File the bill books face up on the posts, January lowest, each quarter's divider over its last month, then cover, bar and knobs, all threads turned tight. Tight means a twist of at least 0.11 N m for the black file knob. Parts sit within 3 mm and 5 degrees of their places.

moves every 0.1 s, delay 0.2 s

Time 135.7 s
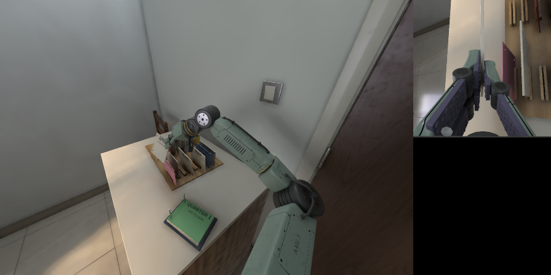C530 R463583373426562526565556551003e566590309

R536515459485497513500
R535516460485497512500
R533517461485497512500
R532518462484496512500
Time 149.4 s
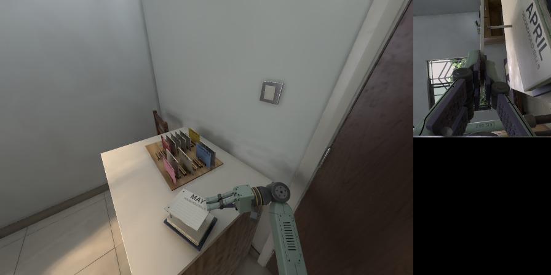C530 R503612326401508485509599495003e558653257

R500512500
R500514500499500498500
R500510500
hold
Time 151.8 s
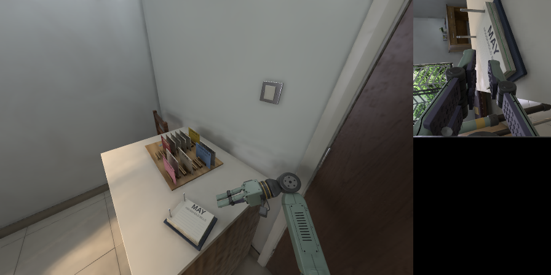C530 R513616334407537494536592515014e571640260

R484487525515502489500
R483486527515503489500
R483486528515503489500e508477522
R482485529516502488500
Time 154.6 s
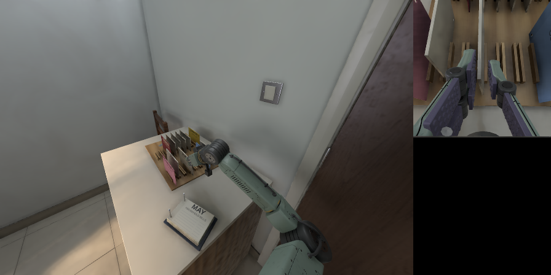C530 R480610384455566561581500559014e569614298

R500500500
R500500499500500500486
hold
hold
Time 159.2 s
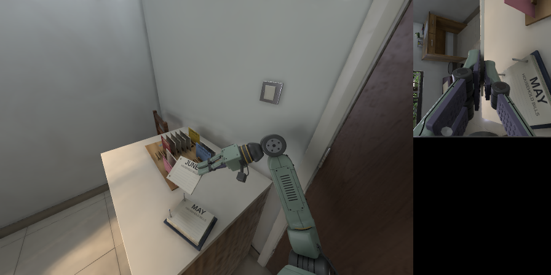C530 R498589338408540500538588528003e571630281

R510526475485496512500e481538471
R508528479485496512500
R506530483485497512500
R505529488486497511500
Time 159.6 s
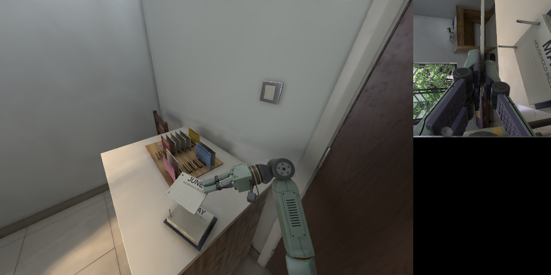C530 R502599329403524490523597511003e563646269

R502528494489498508500
R501524497492498505500
R500514499496499503500
hold
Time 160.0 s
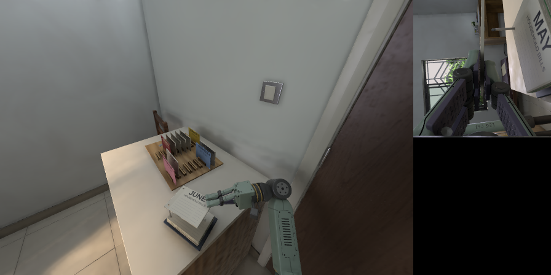C530 R503610326402509485510599495003e552656262

hold
R500500500
hold
R500502500500501499500
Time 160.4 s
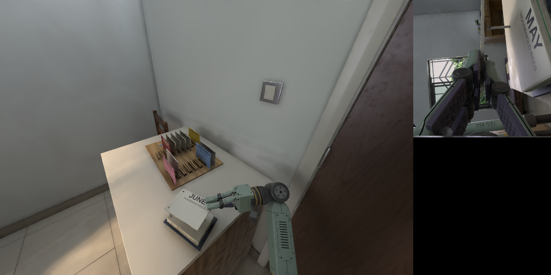C530 R503612326402508484509599494003e551657261

R500504500
R500506499500501500500
R500508499
R500511500500500499500e497502495
R500514501499500498500e502500494
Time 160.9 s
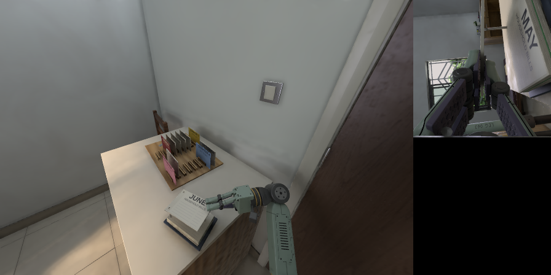C530 R503614325401508486509599494003e549659260

R500510500e503499495
hold
hold
hold
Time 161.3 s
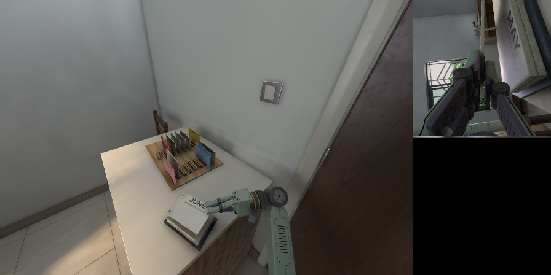C530 R503618326402510485511599493003e550659258

hold
hold
R500509501499500498500e505498496
R500516501497500496510e509495492
R500512500498500496508e508496494
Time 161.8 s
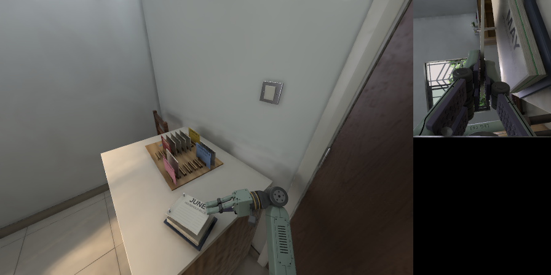C530 R503620326402512485513599492003e551658258

Re504498497
hold
R501500501
R508499502e510494498
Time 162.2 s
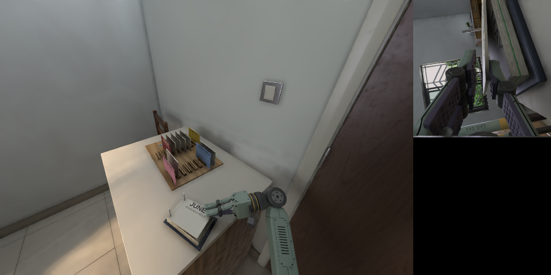C530 R503622326402514485515598491014e553657256

R516497502e519487496
R525495503e522484497
R529492506e520483502
R521488516504501497500e520480513
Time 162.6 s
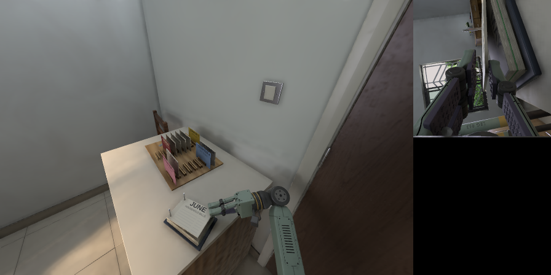C530 R510621327402514485515598491014e559653255

R509485527508501494500e521476523
R498485539511501491500e520472532
R493486547514502489500e517468538
R490485550515503488500e513467539
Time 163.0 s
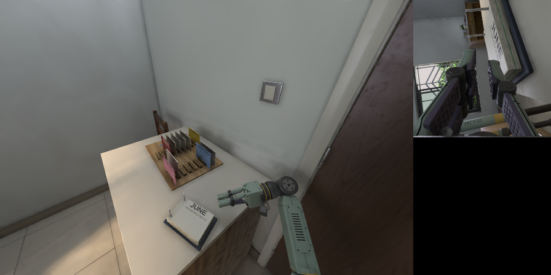C530 R514616337403523488523597500014e567643264

R490483552516503488500e510465540
R490482552516503488500e507464540
R490480553516503488500e504462540
R490479553516503488500e500462538
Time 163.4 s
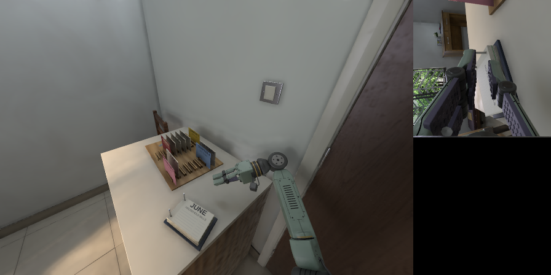C530 R511609358409541497539590520014e572628281

R491479553516503488500e496462536
R491480552516503488500e493463534
R491480552516503488500e489466533
R491481554516503487500e484469533
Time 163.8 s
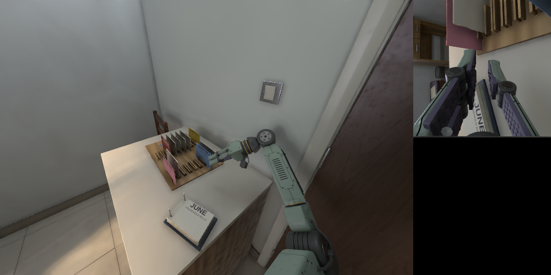C530 R506599382418556511556573539014e571612296

R490483553516503487500e483469530
R490485552516503488500
R490487550516503488500
R489491551517503487500
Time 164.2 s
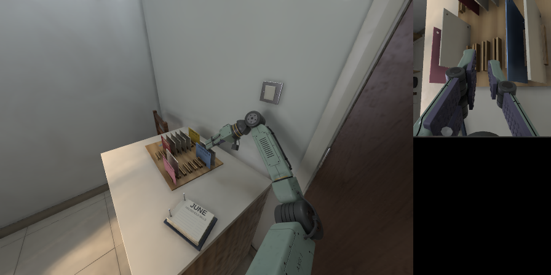C530 R503593401428565525567555550014e564599309

R489494550517503487500
R489499547516503488500e481483517
R488503546516503488500e481487515
R487509545516503487500e480493514
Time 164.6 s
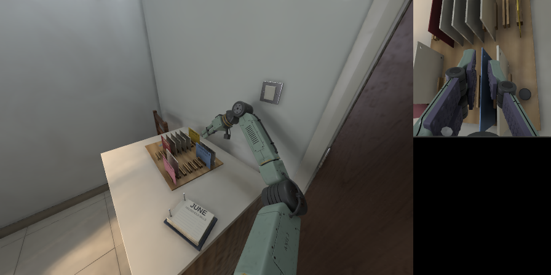C530 R498590424442569544577527558014e555590318

R487514543516503488500e481500512
R488519537514502490500e485504508
R489520528510502493500e487506507
R493514516506501496500
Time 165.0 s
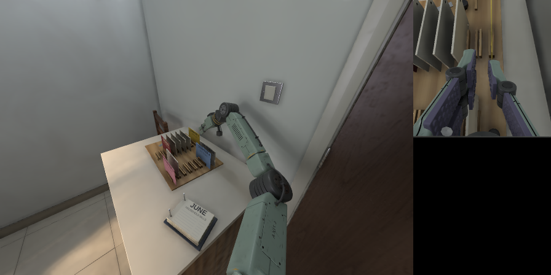C530 R492596440454567558580504559014e547588323

hold
R501502501
hold
hold
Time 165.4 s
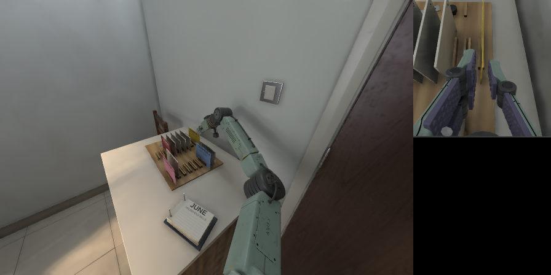C530 R491598443456565561581500559014e545589325

hold
R496512506
R491522512
R488528515
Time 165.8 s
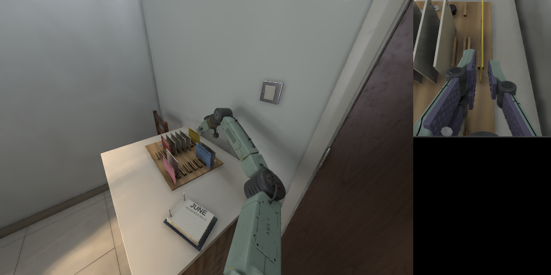C530 R490601444456566561581500559014e544590325

R489524513
R492518509
R495511505
R497505502
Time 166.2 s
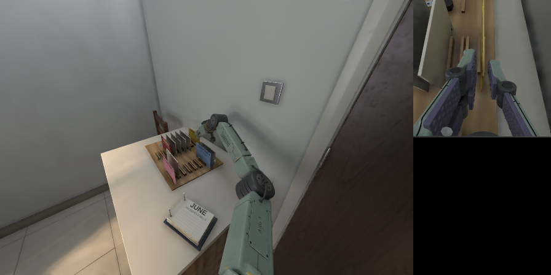C530 R486610449456566561581500559014e538593327

hold
hold
R501500500500500500486
hold
hold
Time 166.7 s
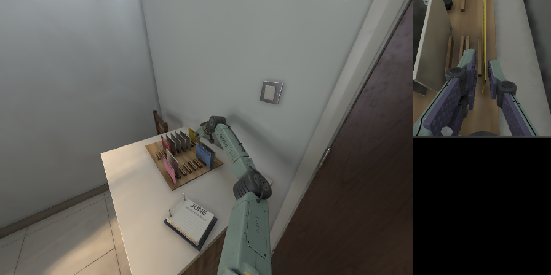C530 R486611449456566561581500559013e537594328

hold
hold
hold
hold
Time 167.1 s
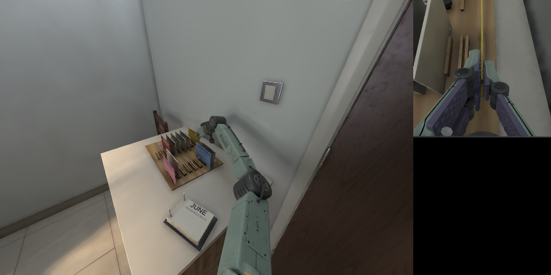C530 R486611449456566561581500559001e537594328

hold
R500498500
R500492500
R500483500
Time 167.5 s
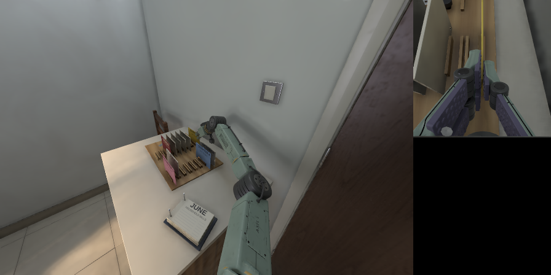C530 R486611449456566561581500559001e537594328

R499472500
R499463500e495475505
R499456500e494470505
R500453500e491467505
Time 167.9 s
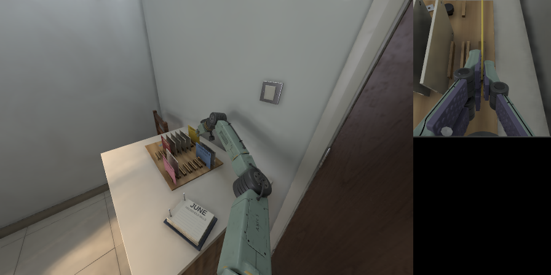C530 R486602449455565561581500559001e535587329

R500453500
R500458500
R499474500
R500489500
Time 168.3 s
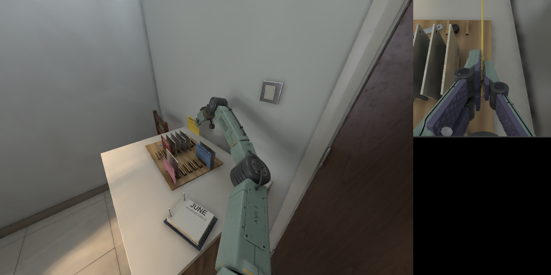C530 R486581449455566561581500559001e531575330

hold
hold
R503498479494499505500
R506496457488498510500
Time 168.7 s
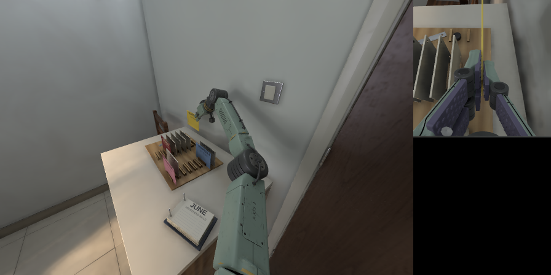C530 R486578449456566561581500559001e530573330

R509495445485497513500e540515485
R508496443484497513500e538515482
R507498443484497513500
R508499443484496513500
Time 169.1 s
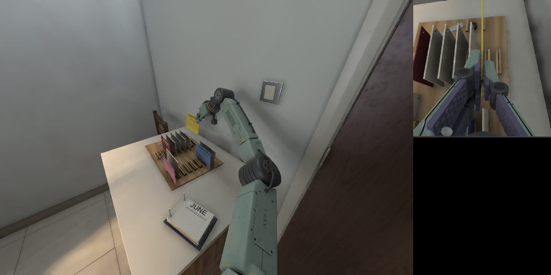C530 R488577429444567548578523559001e545579324

R508500443483496514500
R508501443483496514500e526523480
R508503443484496513500
R508505443484496513500
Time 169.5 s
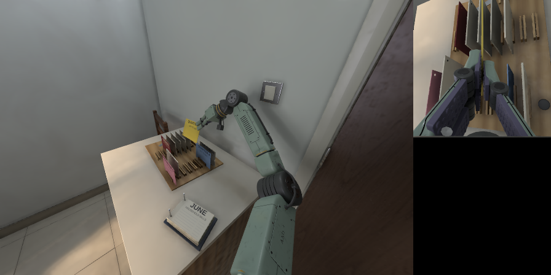C530 R491576409431565533570546555001e557589316

R508508442484497513500
R508510443484497513500
R508512443484496513500e515538472
R508514443483496514500e512539470
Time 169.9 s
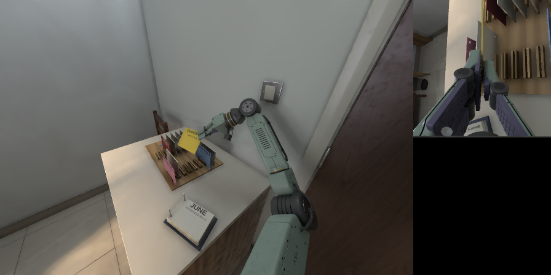C530 R494579386420557518558568545001e565603307

R508517445484496513500e508542468
R508520445484496513500e503546465
R507524446484496513500e499549462
R507525449485496513500e493548461
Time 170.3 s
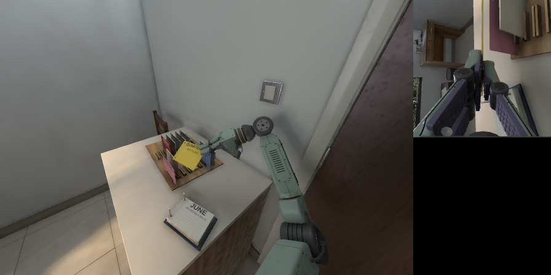C530 R498585363410543503542586529001e569621293

R507528450485497513500e487550458
R508531451485497512500
R507533454486496511500
R506535456486496511500
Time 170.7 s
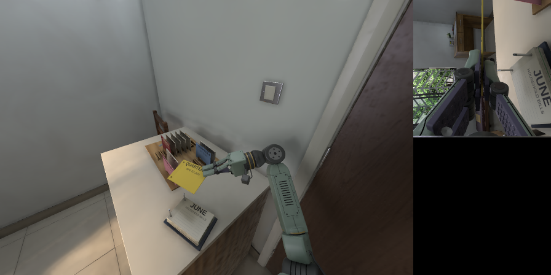C530 R501596342403525493524596511001e564642275

R504531468490497508500
R503524481494498505500
R501515491
hold
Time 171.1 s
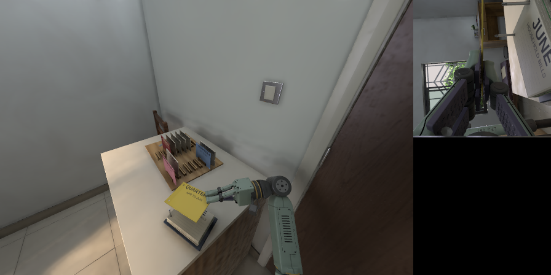C530 R503609327401509487510599496001e552657262

hold
hold
R500503500
R500505500
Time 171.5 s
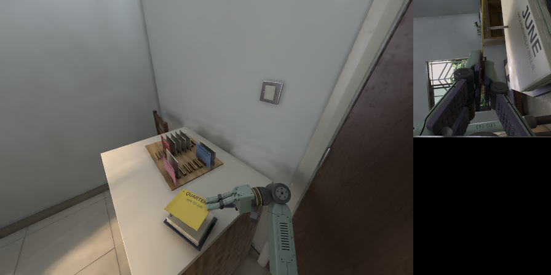C530 R503611325401509486509599495001e551658261

R500507500
R500508500
R500512500499500500500e498503495
R500515500499500499500e501501493
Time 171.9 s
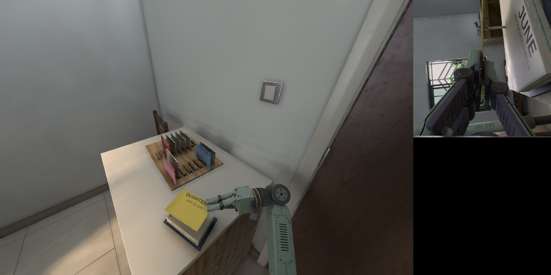C530 R503614325401508486509599495001e549659260

R500510500e502499494
R500504500
hold
R500500500
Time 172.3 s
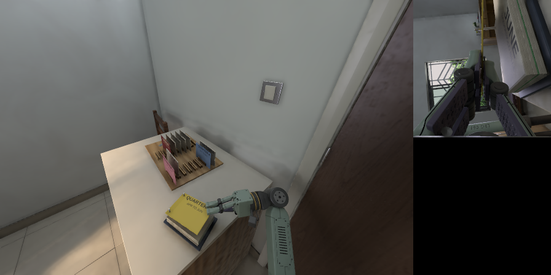C530 R503618325401509486510599494001e549659258

hold
hold
R500499500
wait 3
R500507500498500497500e506497497
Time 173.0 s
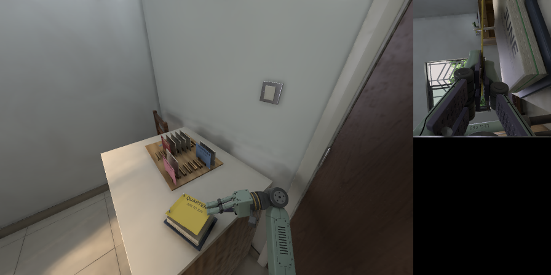C530 R503618325401509486510599494001e549659258

R499512500497500495510e511494493
R499510500497500496508e509495495
Re504498498
R500501501500500500500
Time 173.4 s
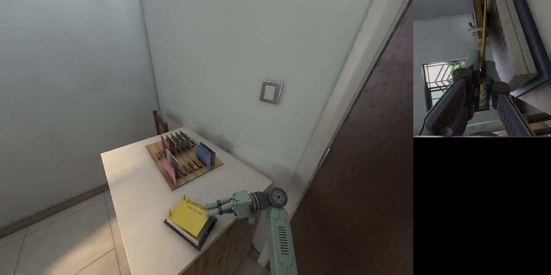C530 R503621325402513485515598490014e552658256

R502500501
R508499501e511493498
R516497502e520486496
R525494503e522484498
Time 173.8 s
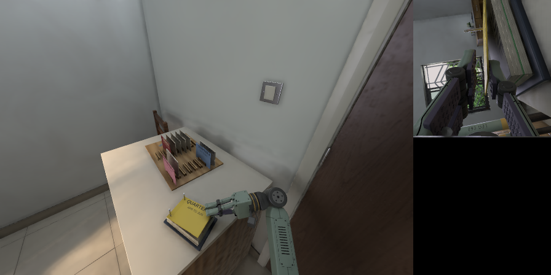C530 R504621325402513485515598491014e554657256

R528493504e519485501
R523490505504501497500e517485504
R513489505508501494500
R501491506512501490500
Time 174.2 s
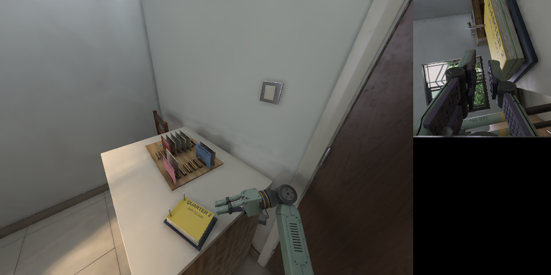C530 R514618327402515486516598492014e562650256

R493494509514502489500
R486493512515502488500
R483492515515502488500
R479491518515502488500
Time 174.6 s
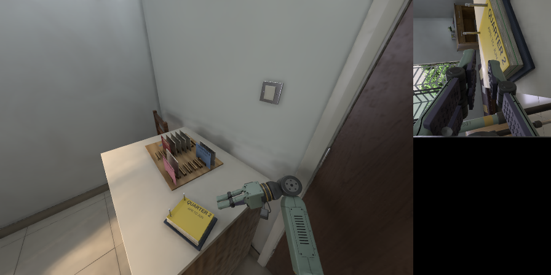C530 R512615331405532492531595510014e567645260

R477490521515502489500
R475488523515502489500e510481521
R473487525515502488500
R472486525515503488500
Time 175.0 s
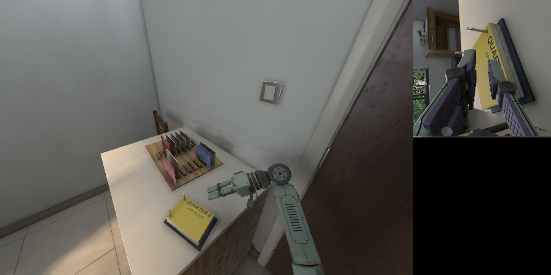C530 R503611339412548503547583529014e570638268

R471485526515503489500
R471486527515502489500
R470486528515502489500
R470487528516503488500e500471530
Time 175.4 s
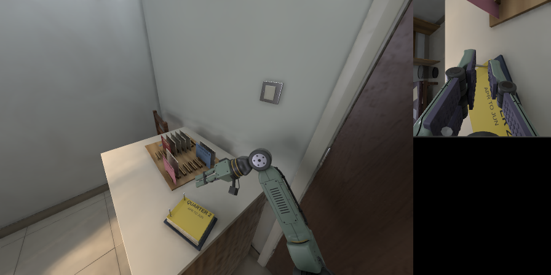C530 R491605350422560517561566544014e572627281

R472487526516503489500e498471528
R473488524516502489500
R476490523515502489500
R479492521515503488500
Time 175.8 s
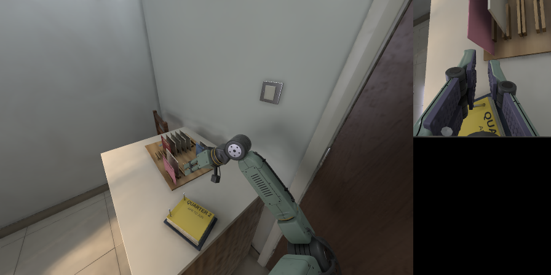C530 R479599361434567533572544555014e571615294

R481493520515503488500
R484495516515502488500
R487498513515502489500
R491503511513502490500e498488507
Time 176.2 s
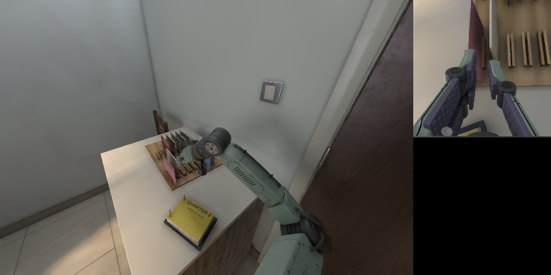C530 R471596369447569550579518559014e568606302

R493507509511502492500
R497506506506501496500
R499502502502500499500
hold
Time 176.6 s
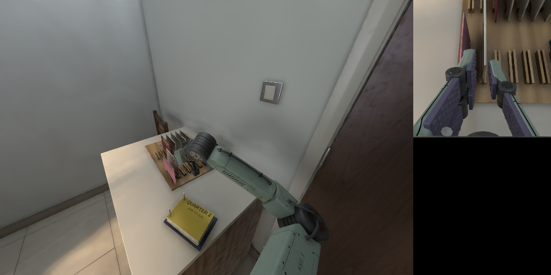C530 R468598373456566561581500559014e567603305

hold
R497511507
R493522514
R490527516
R489525514
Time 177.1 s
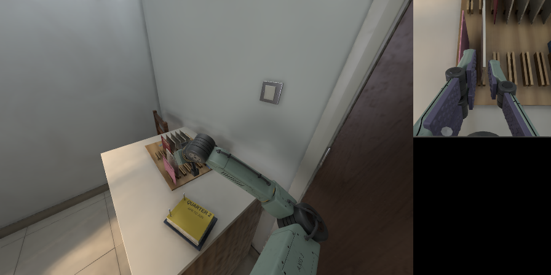C530 R467601375456566561581500559014e566605305

R491518509
R494512505
R497505502
hold
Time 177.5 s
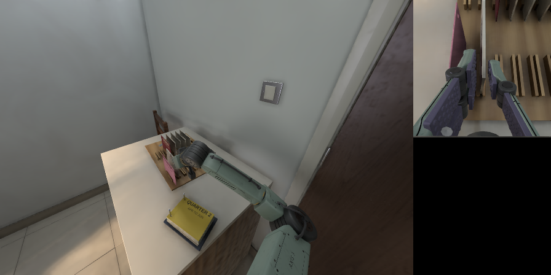C530 R463610380455566561581500559014e563610306

hold
R500500500500500500486
hold
hold
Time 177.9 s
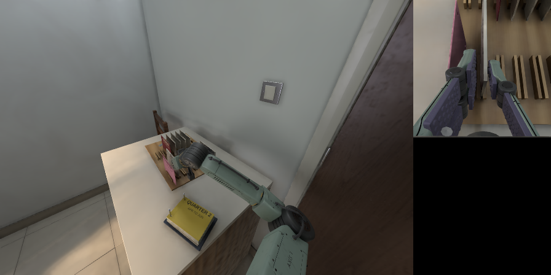C530 R463610380455566561581500559012e562610307

hold
hold
hold
hold
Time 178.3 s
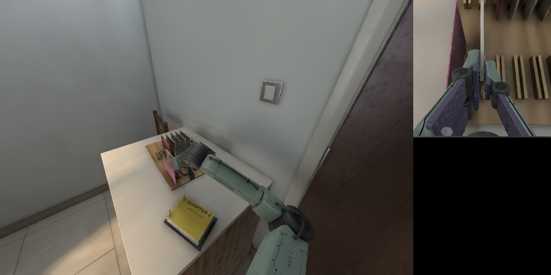C530 R463610380455566561581500559003e562610307

hold
R500498500
R500492500e502491502
R500484500
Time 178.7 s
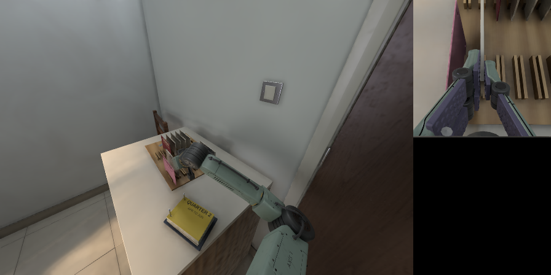C530 R463610380455566561581500559003e562610307

R500471500
R500462500
R500456500
R500455500e497469510
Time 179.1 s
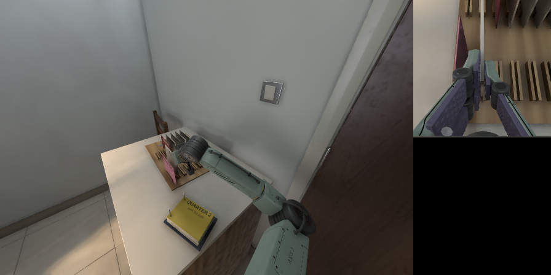C530 R463597380456566561581500559003e562602310

R500454500e497466509
R500457500
R500473500
R500489500
